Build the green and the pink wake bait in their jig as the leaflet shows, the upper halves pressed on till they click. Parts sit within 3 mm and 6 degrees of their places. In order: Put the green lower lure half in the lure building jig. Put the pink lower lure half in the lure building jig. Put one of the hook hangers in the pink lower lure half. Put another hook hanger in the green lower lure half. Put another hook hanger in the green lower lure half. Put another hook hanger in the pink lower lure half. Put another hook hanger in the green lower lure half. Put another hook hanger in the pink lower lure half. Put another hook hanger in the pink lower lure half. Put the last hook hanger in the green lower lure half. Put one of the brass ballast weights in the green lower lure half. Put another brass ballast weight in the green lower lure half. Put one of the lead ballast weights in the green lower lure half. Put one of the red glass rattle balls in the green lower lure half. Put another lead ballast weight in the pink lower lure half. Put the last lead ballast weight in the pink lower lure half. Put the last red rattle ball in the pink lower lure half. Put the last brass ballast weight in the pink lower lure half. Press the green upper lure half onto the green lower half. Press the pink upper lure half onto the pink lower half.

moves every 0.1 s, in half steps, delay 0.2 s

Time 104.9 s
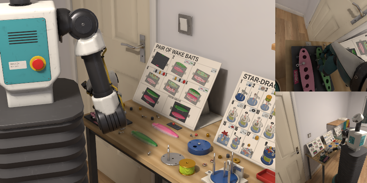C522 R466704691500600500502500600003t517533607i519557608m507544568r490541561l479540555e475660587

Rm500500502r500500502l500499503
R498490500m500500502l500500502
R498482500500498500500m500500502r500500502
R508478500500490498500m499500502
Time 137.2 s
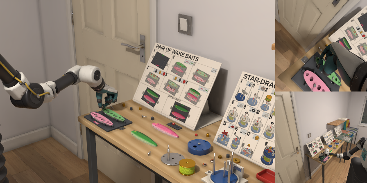C522 R461701699500600500557500582000t518536606i519554608m506544568r490541560l479540555e397650617

R494500500
R496500500
R498502500
R498506500
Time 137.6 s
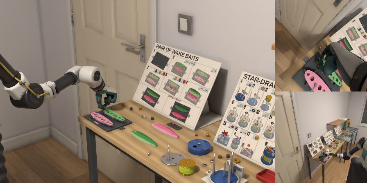C522 R460702699500600500555500583000t518536606i519554608m506544568r490541560l479540555e397651617

R498506500
R496504498
hold
hold
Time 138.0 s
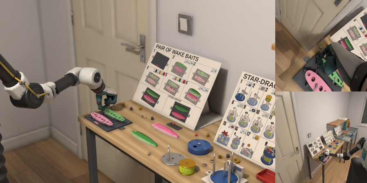C522 R461704699500600500555500583000t518536606i519554608m506544568r490541560l479540555e397650617

R498496500
hold
Rt500501499i500499499
Rt500500499i500499500
Rt500498500i500502500
Rt500495502i499505500
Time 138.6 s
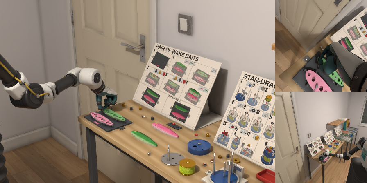C522 R460704699500600500555500583000t518536606i519554608m506544568r490541560l479540555e397650617

Rt500496501i499507500m500500501r500500501l500500501
Rt500499500m500500502r500500502l500500502
Rr500500503
Rm500500502l500500502
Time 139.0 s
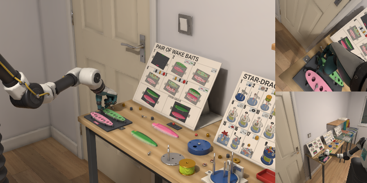C522 R460704699500600500555500583003t517533607i518558608m506544568r490541560l479540555e397650617

R498492500m500500502r500500502l500500502
R498484500m500500502r500500502
R505476484500508500500m500500502
R517472459500518500500m500500502r500499501l500499501
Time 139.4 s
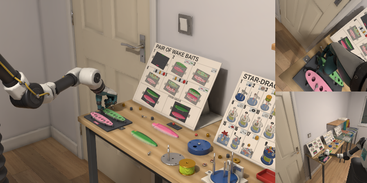C522 R460704699500600500555500583005t517533607i518562608m506544571r490541564l478540558e397650617

R530476430500528500500m500500502r500499501
R544484411500536500500
R548494399500538500500l501500501
R548496399500538500500
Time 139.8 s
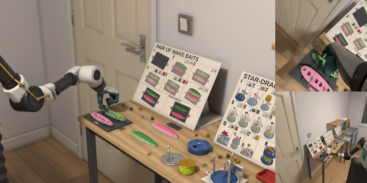C522 R463700694500600500562500578005t518533607i518562608m506544573r490540565l478540559e398652611

R548498399498538500500
R548496401498538500500
R548496401500538500500
R551496397500538500500
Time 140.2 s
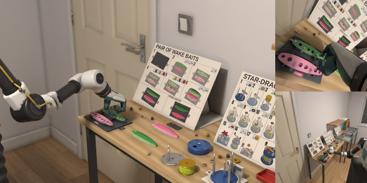C522 R475699670500600500583500556005t518533607i518562608m507544574r490540566l479539560e403654595

R548498399500538500500
R548498399498538500500
R548496399498538500500
R550496401500538500500
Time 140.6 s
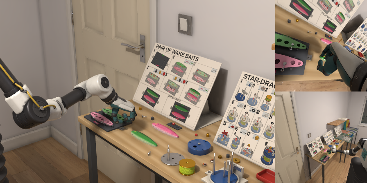C522 R486699649500600501595500531005t518533607i518562608m507544574r490540566l479539560e410650579

R550496399500540500500
R550496399498540500500
R548498399498538500500
R548502399498538500500
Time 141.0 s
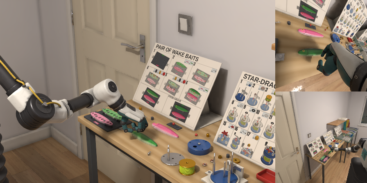C522 R495699631500600501600500507005t518533607i518562608m507544574r490540566l479539560e417643567

R541512416500534498500
R528530444500528498500
R512532473498518500500
R500518492498510500500
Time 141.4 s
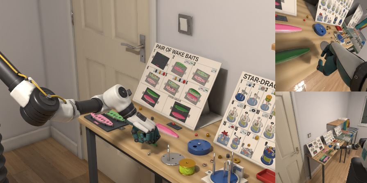C522 R507700608500600501597500476005t518533607i518562608m507544574r490540566l479539560e423636560

hold
hold
hold
R498502502500498500500
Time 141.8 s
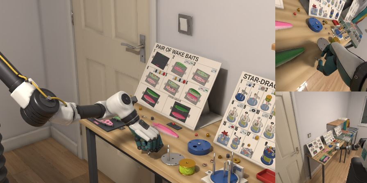C522 R508705604500600500595500468005t518533607i518562608m506544574r490540566l479539560e421638563

R500508502
R500510502
R498508502
R498506502
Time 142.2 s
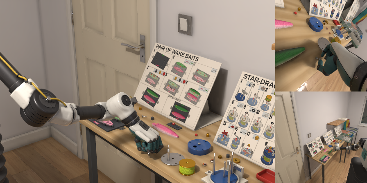C522 R509707604500600500595500468005t518533607i518562608m507544574r490540566l479539560e421639564

R498504500
hold
hold
hold
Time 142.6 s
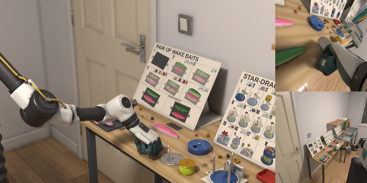C522 R509708604500600500595500468005t518533607i518562608m506544574r490540566l479539560e420640565

Rt500505500i501495500
hold
Ri501495500
Ri500495500
Rt500497499i500499499
Rt500498498i500498498m500500498r500501498l500500498
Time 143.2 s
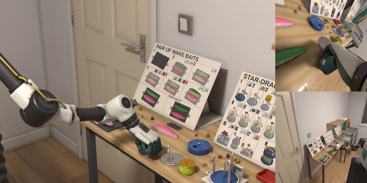C522 R509708604500600500595500468000t518537607i519557608m506544574r490540566l479539560e420640565

Rt500500498m500500497r500500497
Rt500502499i500498499m500500497l500500497
Ri500498500m500500497r500500497
Rl500500498
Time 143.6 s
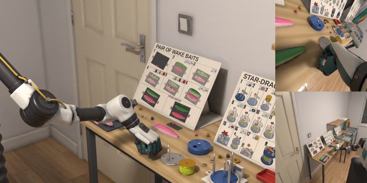C522 R509708604500600500595500468000t517535605i519555607m507544572r490540564l479539558e420640565

R498488502m500500498l500501498
R498474502r499501499
R498464500t500502500
R498464500i500498499
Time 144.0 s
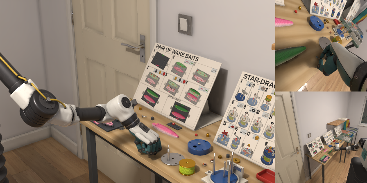C522 R508708604500600500595500468000t517536605i519554607m507544569r491540561l479540556e421640565

R498472500
hold
hold
hold
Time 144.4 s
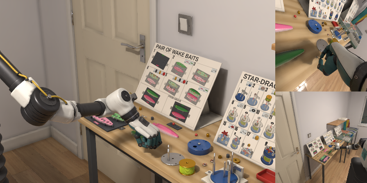C522 R509702604500600500595500468000t517536606i519554607m507544569r490541561l478540555e423636561

R498496502 B499498503
B497492514
B495483528
B493474540
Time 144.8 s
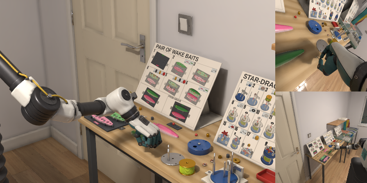C522 R509701605500600500595500469000t517536606i519554607m507544569r490541561l478540555e423636561

B491469548
B491468550
B492470547
B493476538
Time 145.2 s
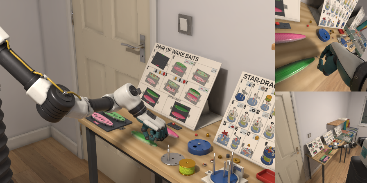C522 R515702617500600500598500479000t517536606i519554607m507544569r490541561l478540555e434636565

B495484527
B498492514
B497494510
B493490519
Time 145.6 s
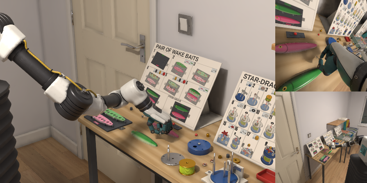C522 R521702632500600500599500490000t517536606i519554607m507544569r490541561l478540555e446636570

B489482532
B486475542
B485472547
B485472548
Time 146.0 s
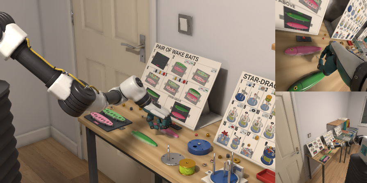C522 R521701641500600500600500497000t517536606i519554607m507544569r490541561l478540555e451636573

B486475544
Rt500503499 B489481534
B493489521
B496494511
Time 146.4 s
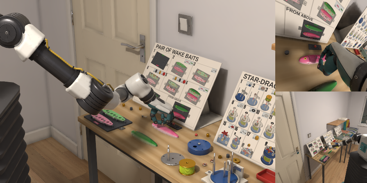C522 R524702655500600500599500510000t517536606i519554607m507544569r490541561l478540555e462636580

B495494512
B490489523
B484483537
B480478546
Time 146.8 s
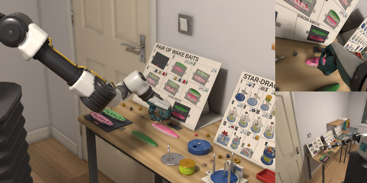C522 R522701660500600500599500514000t517536606i519554608m507544569r490541561l478540555e466636582

B479475550
B480476547
B482480541
B488487529
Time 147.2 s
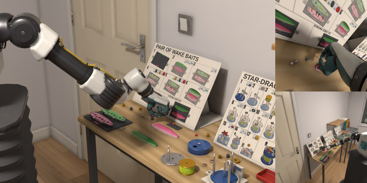C522 R520702673500600500596500528000t517536606i519554608m507544569r490541561l478540555e473636588

B494493515
hold
hold
hold
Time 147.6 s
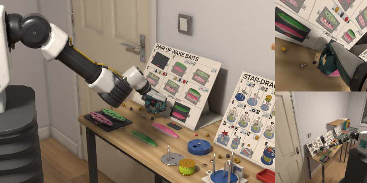C522 R518701680500600500594500535000t517536606i519554608m507544569r490541561l478540555e478636593

hold
R478484501500496500500
R450472505500492500500
R417476509500490500500
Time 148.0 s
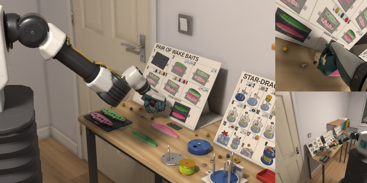C522 R517701681500600500594500535000t517536606i519554608m507544569r490541561l478540555e478636593

R397490512500488500500
R387496515500486500500
R385498515500486500500
R387498515500486500500
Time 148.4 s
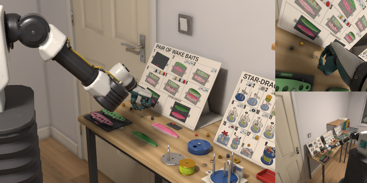C522 R500698683500600500591500542000t517536606i519554608m507544569r490541561l478540555e475639591

R389498513500486500500
R389498513500486500500
R389498513500486502500
R387498515500486502500
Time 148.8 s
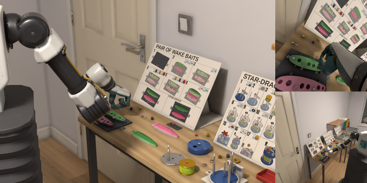C522 R476698686501600500586499551000t517536606i519554608m507544569r490541561l478540555e460650591

R391500515500488500500
R417512509500490500500
R446522505500492500500
R476518502
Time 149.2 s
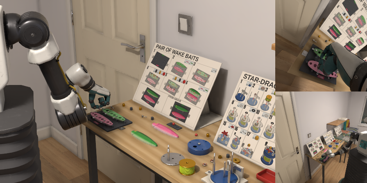C522 R456698688500600500581500558000t517536606i519554608m507544569r490541561l478540555e440658593

hold
hold
hold
R496498496500502500500
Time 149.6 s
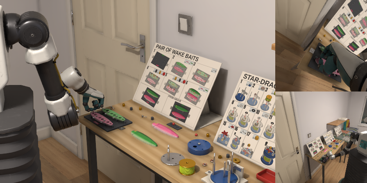C522 R449701689500600500579500561000t517536606i519554608m507544569r490541561l478540555e433660593

R496500496500504500500
R496502496
R498502498
R500504498
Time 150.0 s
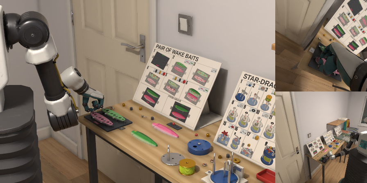C522 R449702689500600500580500560000t517536606i519554608m507544569r490541561l478540555e433660593

R500504500
R498506500
R498506500
R498504498
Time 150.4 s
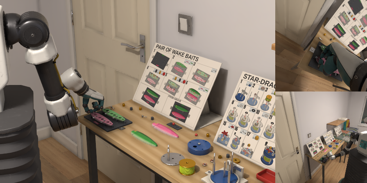C522 R449703689500600500580500560000t517536606i519554608m507544569r490541561l478540555e433660593

hold
hold
R498502498
R498500498
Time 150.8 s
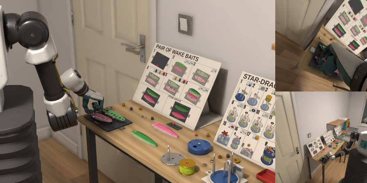C522 R449703689500600501580500560000t517536606i519554607m507544569r490541561l478540555e433660593

R498498498
hold
R500496498
hold
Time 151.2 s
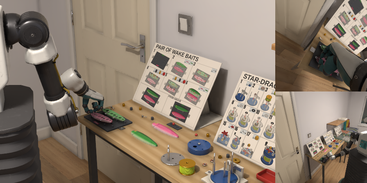C522 R449703689500600500580500560000t517536606i519554607m507544569r490541561l478540555e433660593

R498496500
hold
R498496500
R498494500
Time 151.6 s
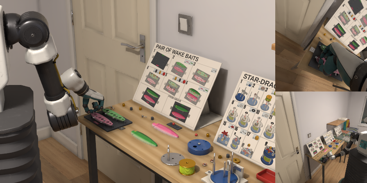C522 R449703688500600500580500560000t517537606i519554607m507544569r490541561l478540555e433660593

hold
R498494500
R498494498
R498492498
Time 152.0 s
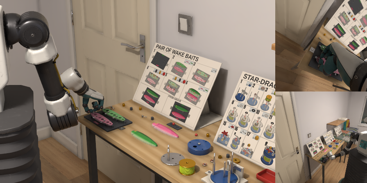C522 R449703689500600500580500560000t517537606i519554608m507544569r490541561l478540555e433660593

R498492500
R498490500
hold
hold
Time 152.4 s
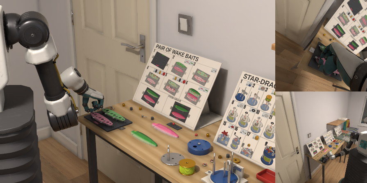C522 R449702689500600500580500560000t517537606i519554608m507544569r490541561l478540555e433660593

hold
R500498498504500506500
R500498498509498513500
R502498498515498519500
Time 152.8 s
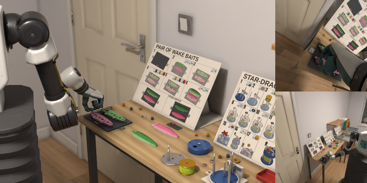C522 R449701689500600500580500560000t517537606i519554608m507544569r490541561l478540555e433660593

R502500496517498521500
R500498496515498517500
R498498498511500513500
R498498500507500508500
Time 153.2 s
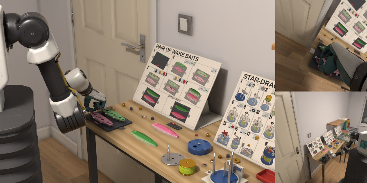C522 R449702689486599510579504561000t517537606i519554608m507544569r490541561l478540555e440659588

hold
hold
hold
hold
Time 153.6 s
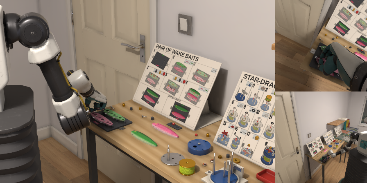C522 R449702689481597515579506562000t517537606i519554608m507544569r490541561l478540555e444659585

R498498500
R498502500
hold
R498502500
R498502500
R498504498
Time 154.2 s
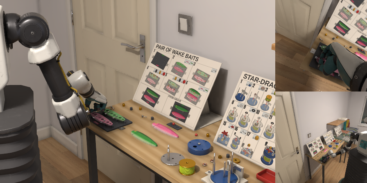C522 R449702689482597515579506561000t517537606i519554608m507544569r490541561l478540555e443659585

R498504498
R498506498
hold
hold
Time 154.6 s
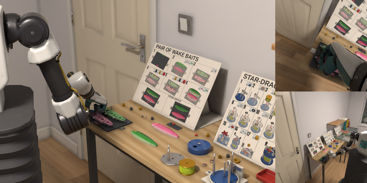C522 R449704689482597515579506562000t517537606i519554608m507544569r490541561l478540555e443659585

hold
Rt501501499i500499500
Rt500499500i500499500
Rt500498500i500502500
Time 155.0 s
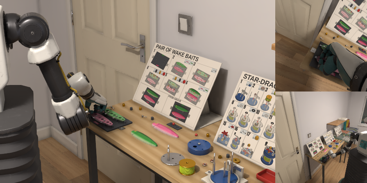C522 R449704688482597515579506562000t517537606i519554608m507544569r490541561l478540555e443659585

Rt500496501i500505500
Rt500497500i499507500m500500502r500500501l500500501
Rr500500502l500499502
Rm500500504r500499503l501498503
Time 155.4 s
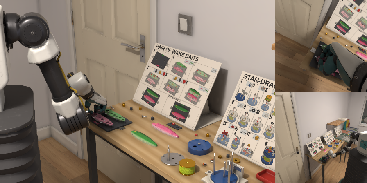C522 R449704688482597515579506561000t517535606i519556608m507544568r490541561l478540555e443659585

Rm500499503r500499503l501499503
R498492500m500500502r500500502
R498486500m499500502r500500502
R512480501498498498500l500500501
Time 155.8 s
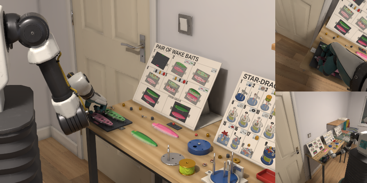C522 R449704688482597515579506561004t517533606i518561608m507543573r490540564l479539558e443659585

R540476501496494496500m500500501
R570480500495490492500
R592488498493486490500
R600496496493486490500
